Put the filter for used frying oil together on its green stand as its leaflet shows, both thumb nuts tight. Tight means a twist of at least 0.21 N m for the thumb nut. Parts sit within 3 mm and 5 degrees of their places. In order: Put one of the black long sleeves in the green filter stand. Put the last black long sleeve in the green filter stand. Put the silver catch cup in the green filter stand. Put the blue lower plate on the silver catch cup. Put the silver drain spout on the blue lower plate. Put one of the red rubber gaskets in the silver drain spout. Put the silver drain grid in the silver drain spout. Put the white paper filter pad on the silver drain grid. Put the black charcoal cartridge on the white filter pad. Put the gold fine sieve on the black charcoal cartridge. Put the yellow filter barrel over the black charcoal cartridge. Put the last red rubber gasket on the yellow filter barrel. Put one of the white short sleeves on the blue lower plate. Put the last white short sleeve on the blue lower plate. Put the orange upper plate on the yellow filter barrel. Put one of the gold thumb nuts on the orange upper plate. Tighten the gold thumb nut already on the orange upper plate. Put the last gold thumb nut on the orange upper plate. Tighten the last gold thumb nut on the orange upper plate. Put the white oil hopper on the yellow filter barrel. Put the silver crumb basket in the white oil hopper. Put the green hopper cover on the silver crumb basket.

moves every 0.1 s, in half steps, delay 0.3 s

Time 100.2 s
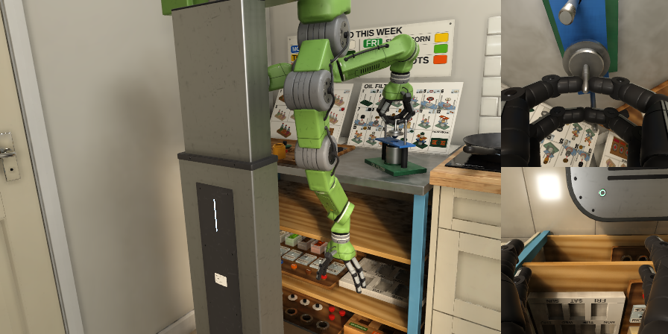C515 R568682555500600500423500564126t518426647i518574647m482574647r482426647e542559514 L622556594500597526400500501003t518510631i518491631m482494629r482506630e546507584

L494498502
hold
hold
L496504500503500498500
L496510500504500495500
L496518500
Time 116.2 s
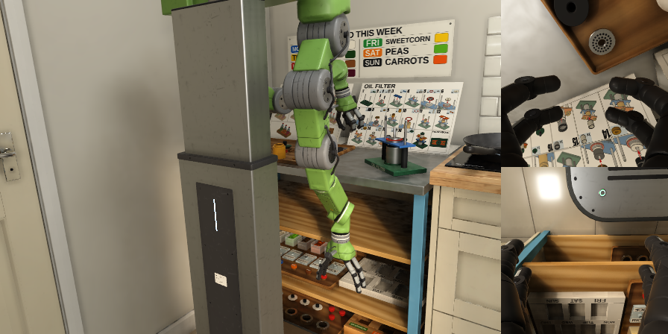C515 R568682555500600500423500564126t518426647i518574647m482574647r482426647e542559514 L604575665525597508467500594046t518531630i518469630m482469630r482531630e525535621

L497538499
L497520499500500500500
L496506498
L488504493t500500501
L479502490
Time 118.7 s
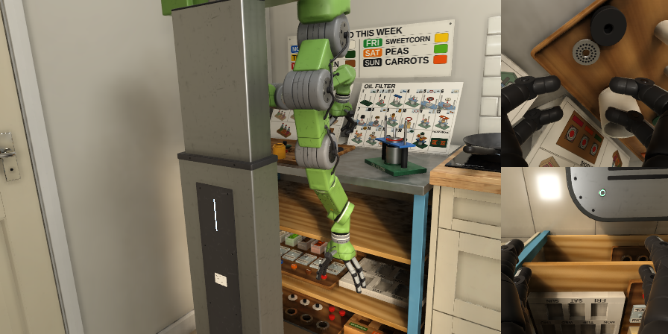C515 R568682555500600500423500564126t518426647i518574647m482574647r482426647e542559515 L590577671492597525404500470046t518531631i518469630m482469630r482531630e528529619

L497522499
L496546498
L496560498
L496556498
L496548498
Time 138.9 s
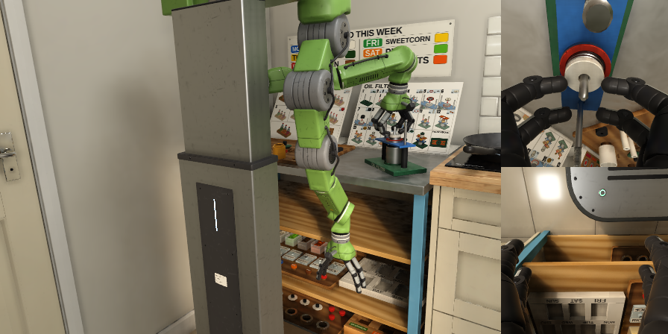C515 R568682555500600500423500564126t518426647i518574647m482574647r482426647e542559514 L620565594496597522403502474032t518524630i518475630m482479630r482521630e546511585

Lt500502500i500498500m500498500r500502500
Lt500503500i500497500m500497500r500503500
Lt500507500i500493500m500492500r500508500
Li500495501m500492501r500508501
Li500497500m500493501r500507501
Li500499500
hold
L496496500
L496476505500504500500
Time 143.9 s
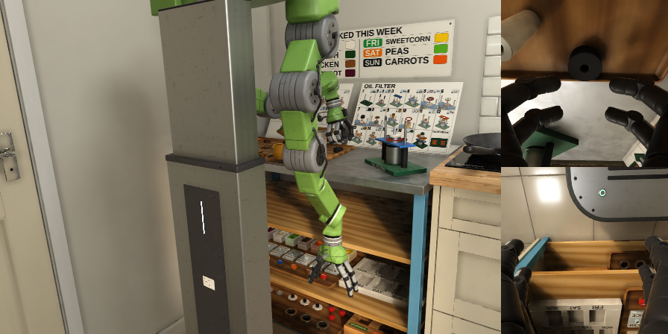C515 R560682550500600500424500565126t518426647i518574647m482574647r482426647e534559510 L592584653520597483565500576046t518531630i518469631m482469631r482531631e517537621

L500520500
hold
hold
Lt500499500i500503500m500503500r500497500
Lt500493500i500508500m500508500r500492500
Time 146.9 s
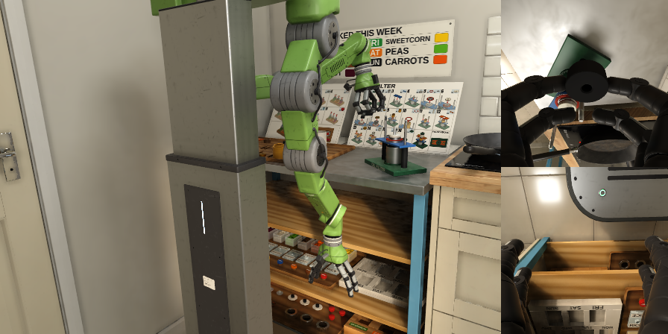C515 R560682550500600500424500565126t518426647i518574647m482574647r482426647e534559510 L611549612517596480576500565034t518526630i518476631m482484629r482516629e531518606

L542526405499510498500
L526550434499508498500
L510556469
L500538493
L497514499
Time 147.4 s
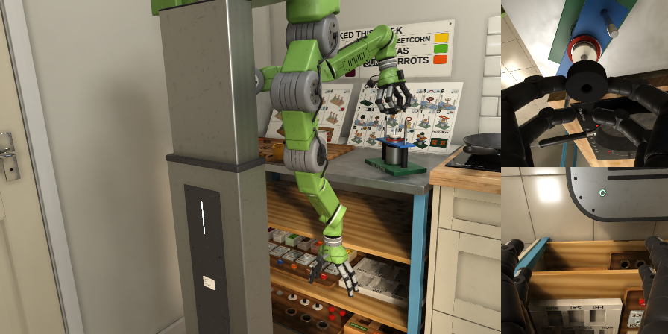C515 R560682550500600500424500565126t518426647i518574647m482574647r482426647e534559510 L624548586514596477582501557034t518526630i518476631m482484629r482516629e540510595

hold
hold
L497504499
L498508501
L498516501
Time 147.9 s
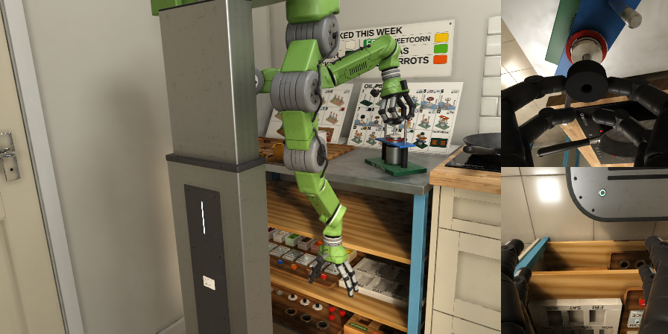C515 R560682550500600500424500565126t518426647i518574647m482574647r482426647e534559510 L624555584515596477582501557034t518526630i518476631m482484629r482516629e541514593

L497520499
L497526499
L497530499
L497528499
L497520499
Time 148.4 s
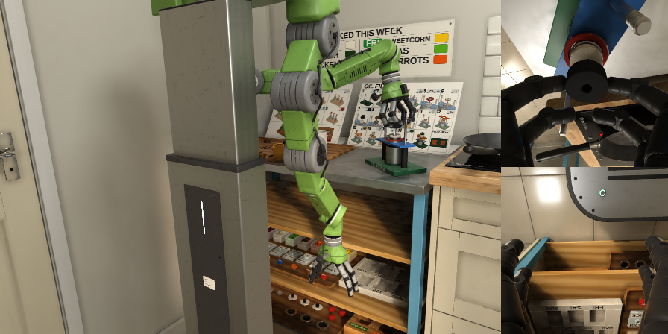C515 R560682550500600500424500565126t518426647i518574647m482574647r482426647e534559510 L625559584515596477582501557034t518526630i518476631m482484629r482516629e540516593

L496510501
hold
hold
hold
Lt500498500i500503499
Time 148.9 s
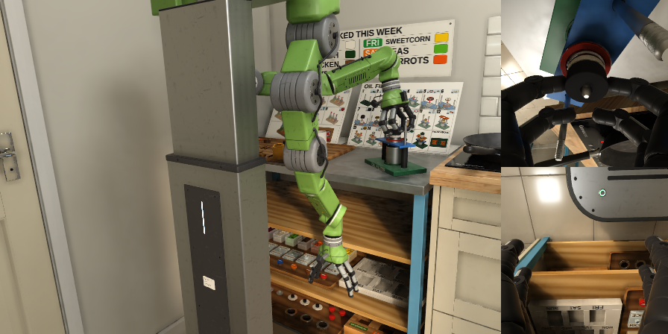C515 R560682550500600500424500565126t518426647i518574647m482574647r482426647e534559510 L625564584515596477582501557034t518526630i518476631m482484629r482516629e540519592

Lt500500501i500501500
Lt500501500i500499500m500499500r500501500
Lt500502500i500498500m500498500r500502500
Lt500502499i500498500m500497500r500503500
Lt500503500i500497500m500496500r500504500
Lt500506500i500493500m500488501r500511501
Lt500503500i500495499r500511501
Lt500501500m500491501r500509501
Lt500499500r500505501
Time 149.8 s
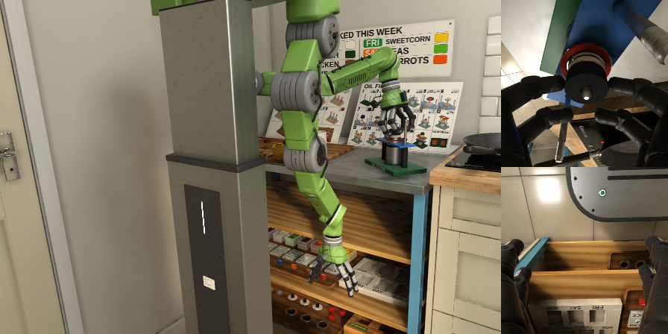C515 R560682550500600500424500565126t518426647i518574647m482574647r482426647e534559510 L625564584515596477582501557041t518530630i518473631m482480629r482520629e540519592

L497486499t500499500m500498501e503498501
L497466499t500499500e506488501
L494440502e507478503
L486418507
L461418521
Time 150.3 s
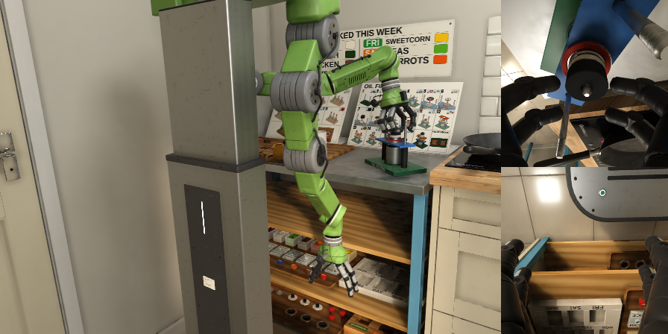C515 R560682550500600500424500565126t518426647i518574647m482574647r482426647e534559510 L625563584515596477582501557047t518532630i518469630m482469630r482531630e540519593

L430436540501498502500
L409466554
Re500502500 L398494563499498503500e420508525
L398518563499498503500
L399536561499498503500
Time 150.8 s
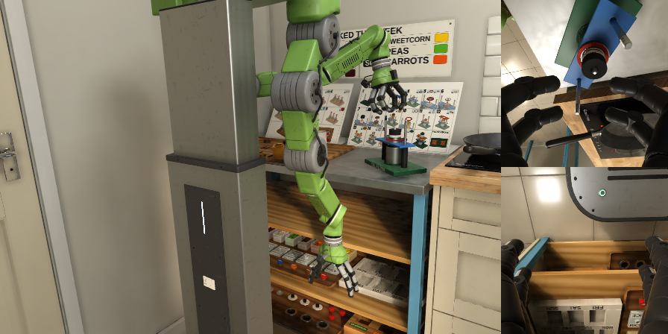C515 R560682550500600500424500565126t518426647i518574647m482574647r482426647e534559510 L615545590516596478582499558046t518531630i518469630m482469631r482531630e536515594

L404552557501498504500
L407562555501498504500
L410566553499498503500
L410568553499498503500
L410570553501498502500
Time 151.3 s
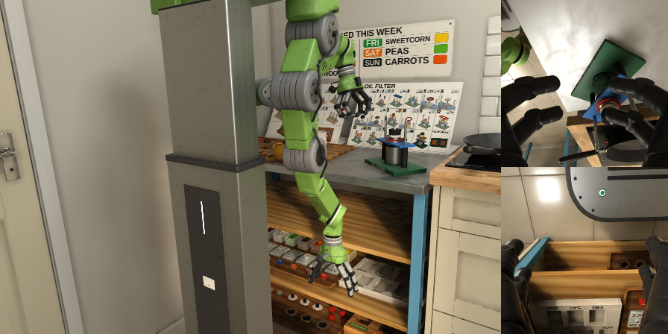C515 R560682550500600500424500565126t518426647i518574647m482574647r482426647e533559510 L593551604517596478580499560046t518531630i518469630m482469631r482531630e514524599

L410570553502496503500
L410570553
L412568552499498503500
L415566550501498502500
L420562546501498502500
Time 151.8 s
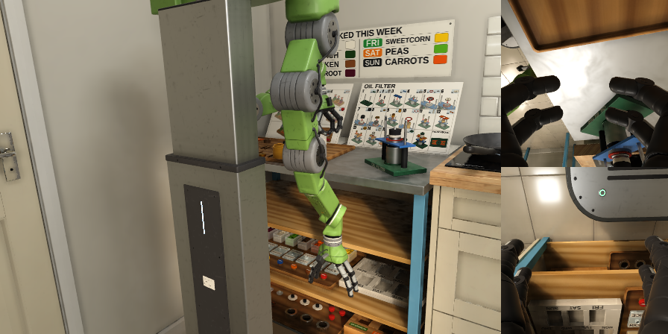C515 R560682550500600500424500565126t518426647i518574647m482574647r482426647e533559510 L570568618517596479579499562046t518531630i518469630m482469631r482531630e495537600

L434550537501498502500
L453534527
L474520515
L489508505
hold
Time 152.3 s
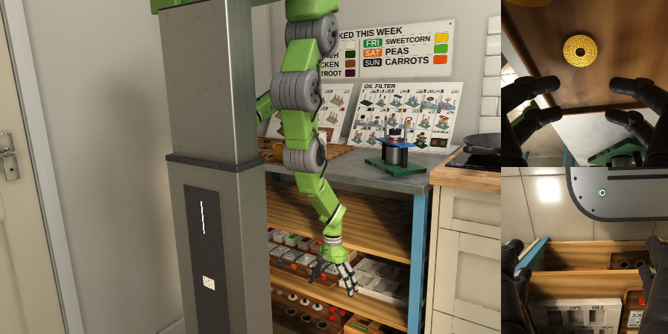C515 R560682550500600500424500565126t518426647i518574647m482574647r482426647e533559510 L548585631517596480577500563046t518531630i518469630m482469631r482531630e481547598

hold
hold
L499512498
L501524497
L501528497
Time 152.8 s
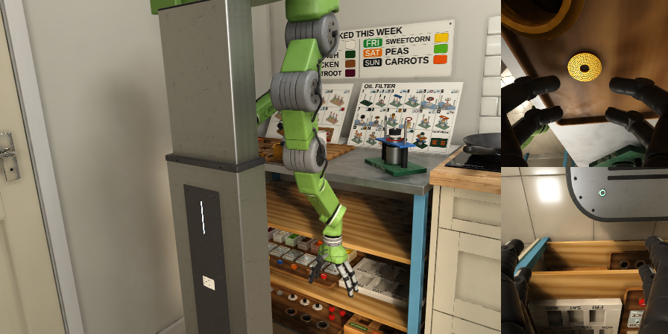C515 R560682550500600500424500565126t518426647i518574647m482574647r482426647e534559510 L546587632516597480577500563046t518531630i518469630m482469631r482531630e479549597

L499522498
L499514498
hold
hold
Lt500496500i500502501m500503500r500497500
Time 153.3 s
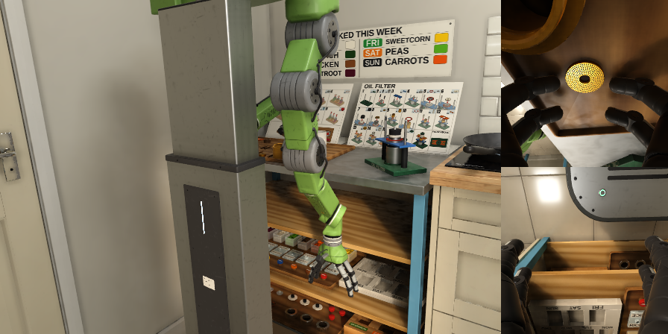C515 R560682550500600500424500565126t518426647i518574647m482574647r482426647e534559510 L546592632516597480577500563046t518531630i518469630m482469631r482531630e479551597

Lt500490500i500508501m500508500r500492500
Lt500489500i500512500m500511500r500489500
Lt500500499i500501500m500501500r500499500
Lt500501499i500501499m500501499r500499499
hold
Lt500498500i500503499m500503499r500498499
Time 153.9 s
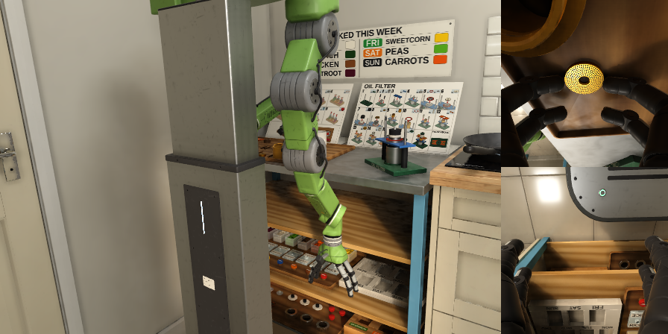C515 R560682550500600500424500565126t518426647i518574647m482574647r482426647e534559510 L546593632516597480577500563033t518523631i518474631m482476631r482525630e479551597

hold
Lt500498500r500498500
hold
Li500503500m500501500
Lt500498500r500499500
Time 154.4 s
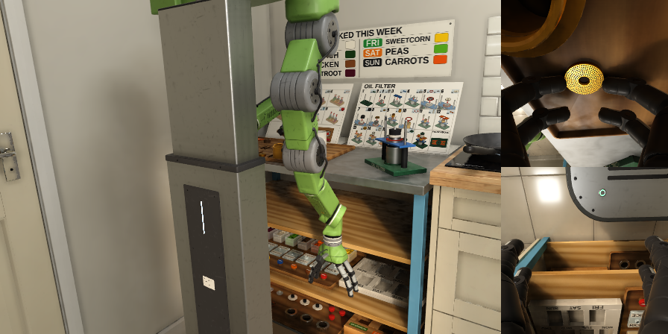C515 R560682550500600500424500565126t518426647i518574647m482574647r482426647e534559510 L546593632516597480577500563033t518524630i518475630m482478630r482523629e479551597

Lm500501500
L497496499
L499486498t500498499
L505460497
L512428492t500497499i500504499m500501500r500499500
L533410481
L558412464
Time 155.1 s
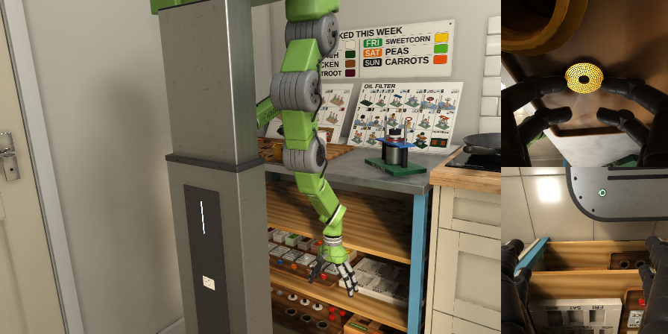C515 R560682550500600500424500565126t518426647i518574647m482574647r482426647e534559510 L546592632516597480577500563032t518523631i518476630m482479630r482521629e479551597

Re500502500 L582422450e547432509
L597440440
L605450437
L606456436
L606454436
